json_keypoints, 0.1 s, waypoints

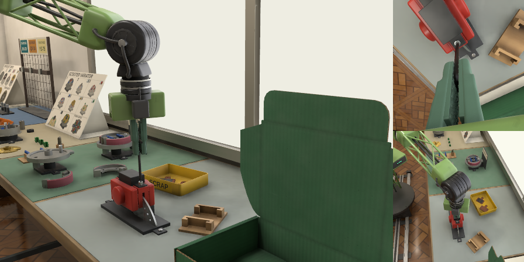R 1034 -99 156, -1 3 -100, 88 47 1, 4. Base. Camera 1285 -922 395, -15 97 -21, 99 15 -2
{"arm": {"points": [1034.7, -103.1, 275.7, 1023.1, -105.0, 155.7, 1044.6, -93.7, 155.9]}, "base": [0.0, 0.0, 0.000]}

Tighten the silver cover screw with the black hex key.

{"arm": {"points": [1038.8, -99.7, 275.9, 1030.8, -105.2, 155.9, 1041.7, -88.3, 156.0]}, "base": [0.0, 0.0, 0.001]}
